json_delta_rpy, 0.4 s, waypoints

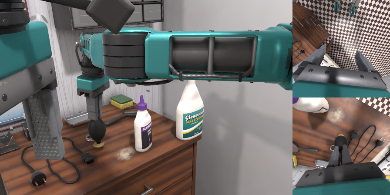R 520 -499 122, 9 -2 -100, 25 97 0, 12. L 410 -3 292, 0 0 -100, 0 100 0, 94. Camera 282 149 426, 12 -93 -36, -99 -11 -4

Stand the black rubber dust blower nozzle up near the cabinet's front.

{"right": {"position": {"x": -32.6, "y": 23.6, "z": 21.3}, "rotation": {"roll": 0.2, "pitch": 0.3, "yaw": 12.2}, "grip": 0.09}, "left": {"position": {"x": -0.1, "y": 0.1, "z": 0.0}}}
